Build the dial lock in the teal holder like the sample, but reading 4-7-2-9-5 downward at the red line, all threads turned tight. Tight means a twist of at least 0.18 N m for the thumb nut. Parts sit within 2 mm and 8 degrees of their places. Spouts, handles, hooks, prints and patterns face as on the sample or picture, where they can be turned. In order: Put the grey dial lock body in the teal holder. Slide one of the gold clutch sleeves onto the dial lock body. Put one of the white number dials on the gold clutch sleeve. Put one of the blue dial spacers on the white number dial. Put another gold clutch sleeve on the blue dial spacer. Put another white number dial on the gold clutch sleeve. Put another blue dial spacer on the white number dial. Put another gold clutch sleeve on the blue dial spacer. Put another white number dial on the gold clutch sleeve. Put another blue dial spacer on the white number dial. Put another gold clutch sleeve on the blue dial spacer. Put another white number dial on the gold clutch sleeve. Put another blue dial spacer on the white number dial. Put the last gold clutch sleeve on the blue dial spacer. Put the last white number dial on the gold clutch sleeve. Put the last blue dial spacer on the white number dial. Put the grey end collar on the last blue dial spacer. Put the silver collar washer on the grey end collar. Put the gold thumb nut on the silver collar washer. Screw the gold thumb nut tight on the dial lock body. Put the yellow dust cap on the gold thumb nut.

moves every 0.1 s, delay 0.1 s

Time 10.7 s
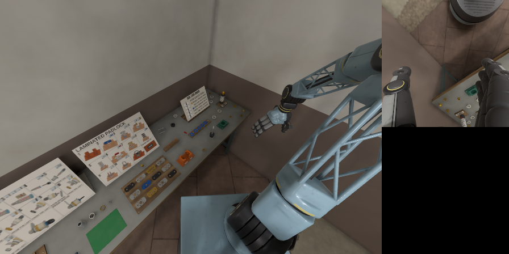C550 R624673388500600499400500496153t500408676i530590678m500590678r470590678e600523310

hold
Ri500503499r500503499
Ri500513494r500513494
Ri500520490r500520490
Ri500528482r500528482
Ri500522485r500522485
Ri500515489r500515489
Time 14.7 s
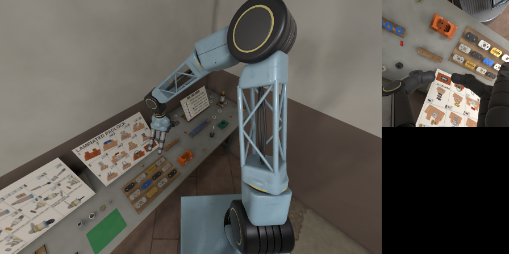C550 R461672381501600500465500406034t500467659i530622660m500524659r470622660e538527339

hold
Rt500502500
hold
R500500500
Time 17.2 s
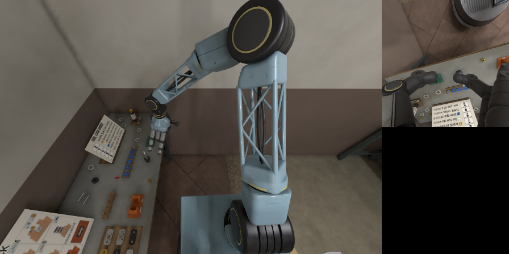C550 R461673381500600500465500406032t500471658i530622660m500526660r470622660e536528340

R499500499 B500500441
B500500448
B500500456
B500500463
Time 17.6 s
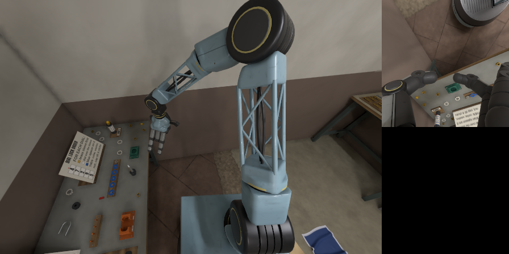C550 R461673381500600500465500406032t500471658i530622660m500526660r470622660e536528340

B500500472
R499500500 B500500481
R499500499 B500500490
R499500499
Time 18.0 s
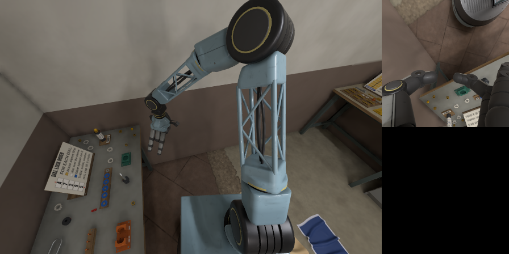C550 R461673381500600500466500406032t500471658i530622660m500526660r470622660e537528340

B501500501
B502500504
B504500505
B505500506
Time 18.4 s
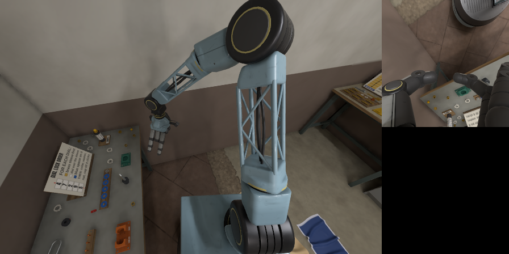C550 R461673381500600500465500406032t500471658i530622660m500526660r470622660e537528340

B506500506
B506500507
B507500508
B508500510
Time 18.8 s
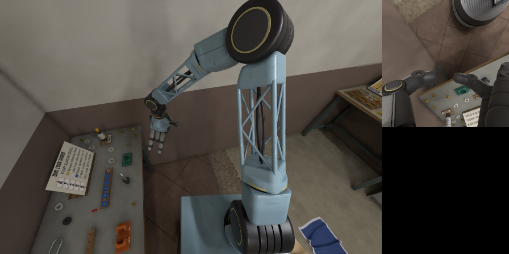C550 R461673381500600500465500406032t500471658i530622660m500526660r470622660e538528340

B509500510
B510500511
B510500511
B511500512
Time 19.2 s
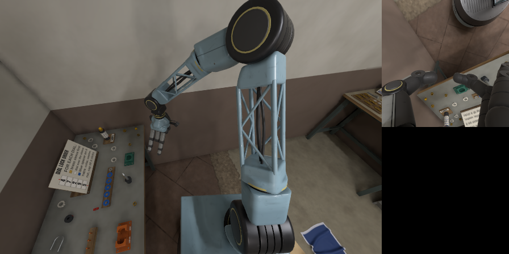C550 R461673381500600500465500406032t500471658i530622660m500526660r470622660e538528340

B511500512
B511500513
B511500513
B511500512
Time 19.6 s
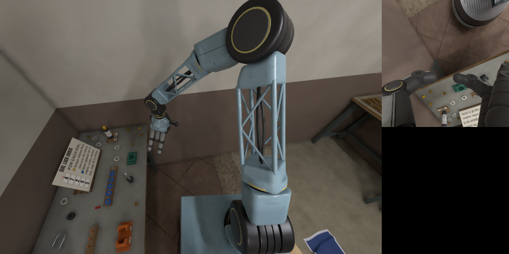C550 R461673381500600500465500406032t500471658i530622660m500526660r470622660e538528340

B511500512
B511500512
B511500512
B510500511
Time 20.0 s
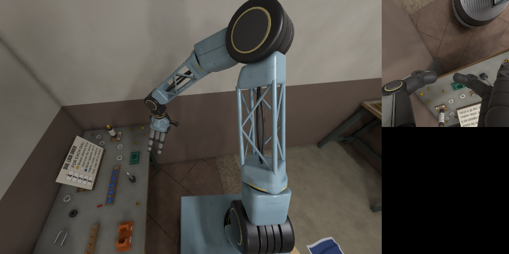C550 R461673381500600500465500406032t500471658i530622660m500526660r470622660e538528340

B509500510
B508500509
B508500508
B507500507
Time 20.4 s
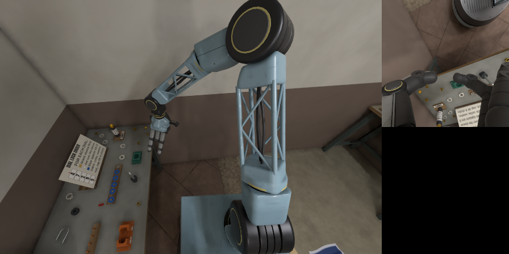C550 R461673381500600500465500406032t500471658i530622660m500526660r470622660e538528340

B506500507
B505500506
B504500504
B502500502
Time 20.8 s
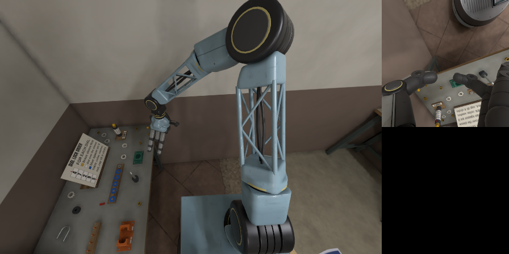C550 R461673381500600500465500406032t500471658i530622660m500526660r470622660e538528340

hold
hold
hold
R500500500
hold
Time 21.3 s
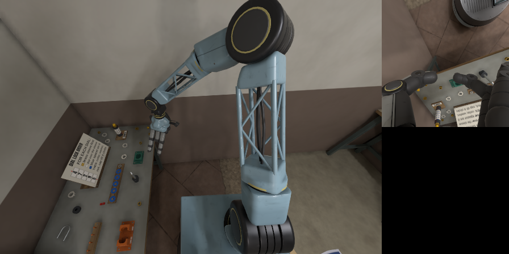C550 R461673381500600500465500406032t500471658i530622660m500526660r470622660e537528340

hold
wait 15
B500500501
B500500505
B500500509
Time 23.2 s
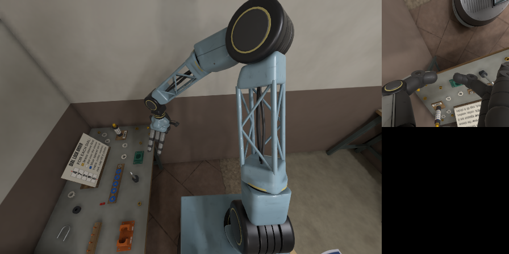C550 R461673381500600500465500406032t500471658i530622660m500526660r470622660e537528340

B500500510
hold
hold
hold
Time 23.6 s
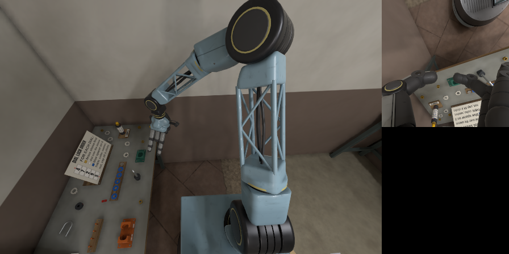C550 R461673381500600500465500406032t500471658i530622660m500526660r470622660e537528340

hold
hold
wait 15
B495500494
B482500480
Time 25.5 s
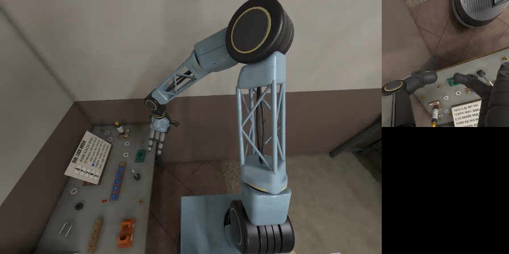C550 R461673381500600500465500406032t500471658i530622660m500526660r470622660e537528340

B467501462
R502498498 B458502451
R502499500 B459502451
B468501464
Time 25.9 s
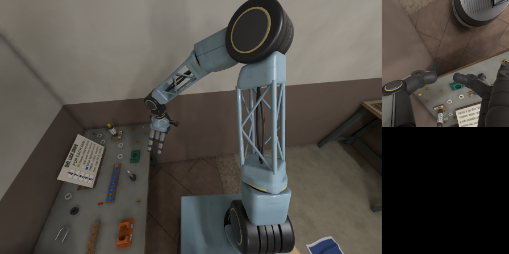C550 R461673381500600500465500406032t500471658i530622660m500526660r470622660e537528340

B483500483
R498500500 B495500503
B501500520
B501500535
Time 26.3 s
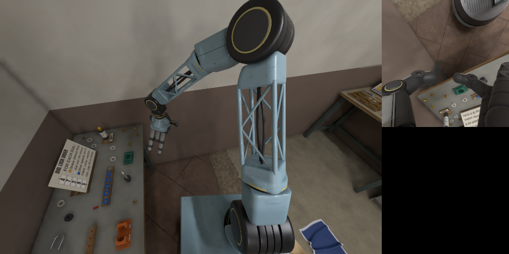C550 R461673381500600500466500406032t500471658i530622660m500526660r470622660e537528340

R499500498 B500500548
R499500498 B500500559
B500500567
B500500571
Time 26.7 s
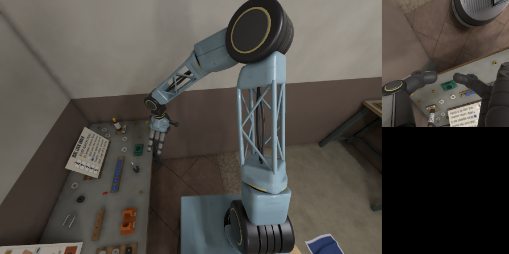C550 R460673380500600500466500406032t500471658i530622660m500526660r470622660e537528340

B500500571
R500500500 B500500567
R500500500 B500500560
B500500550
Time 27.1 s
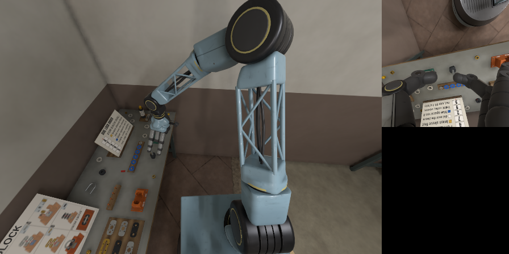C550 R460673380500600500466500406032t500471658i530622660m500526660r470622660e537528340

B500500537
R501500501 B500500522
R502500501 B502500508
R502500501 B508500500
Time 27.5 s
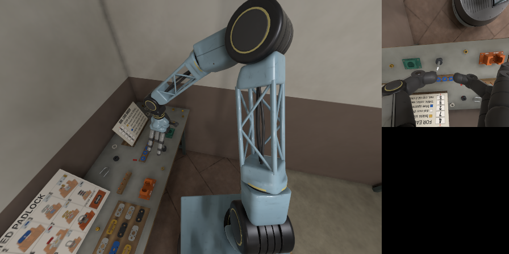C550 R460673380500600500465500406032t500471658i530622660m500526660r470622660e537528340

B518500496
B530500494
R500500502 B541500492
B549500491
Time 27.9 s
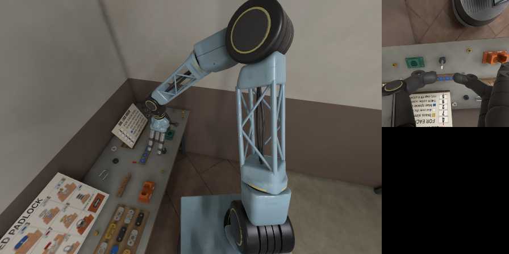C550 R461673381500600500465500406032t500471658i530622660m500526660r470622660e537528343

B557499490
B563499488
B568499489
B570499489
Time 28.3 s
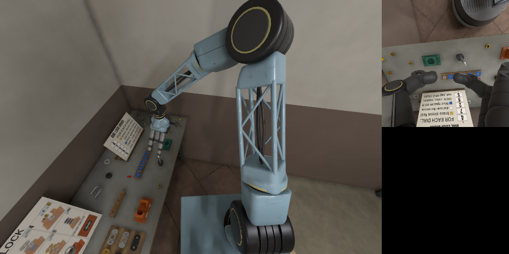C550 R461673381500600500465500406032t500471658i530622660m500526660r470622660e537528340

B571499488
B570499488
B567499489
B561500490
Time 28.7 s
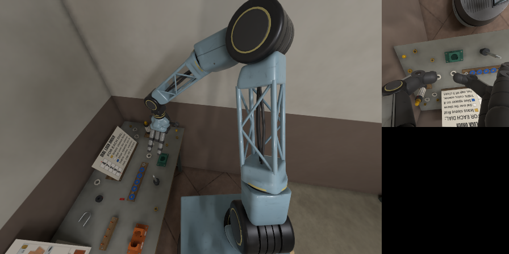C550 R461673381500600500465500406032t500471658i530622660m500526660r470622660e537528340

B554500492
B546500492
B537500492
B526500495
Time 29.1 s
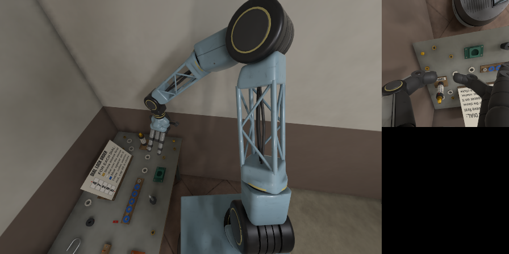C550 R461673381500600500465500406032t500471658i530622660m500526660r470622660e538528340

B515500497
B505500502
B500500516
B499500534
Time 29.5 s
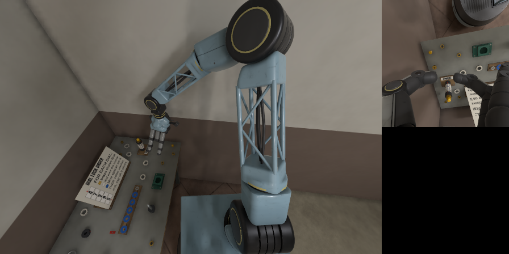C550 R461673381500600500465500406032t500471658i530622660m500526660r470622660e537528340

R498500498 B500500549
B500500556
B500500554
B500500543
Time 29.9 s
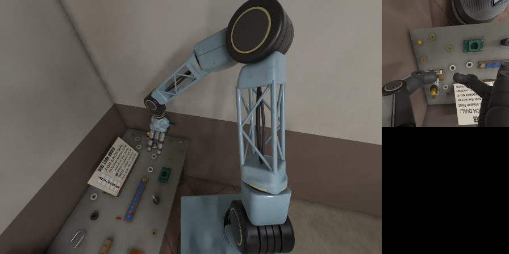C550 R460673380500600500466500406032t500471658i530622660m500526660r470622660e536528340

B500500525
R502500501
R502500501
hold
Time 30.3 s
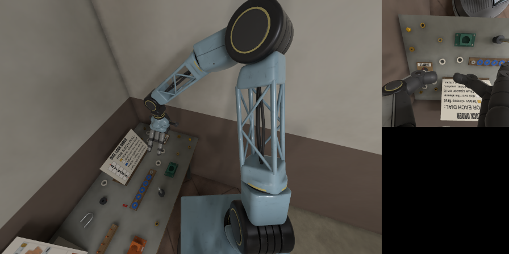C550 R460673380500600500465500406032t500471658i530622660m500526660r470622660e537528340

hold
hold
hold
hold
R500499500e501501498
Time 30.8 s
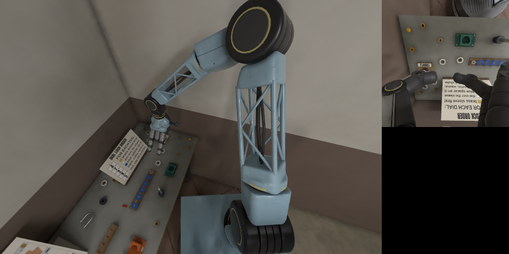C550 R460673381500600500465500406032t500471658i530622660m500526660r470622660e537528340

Re502504496
Re503506494
Re504508493
Re505509492
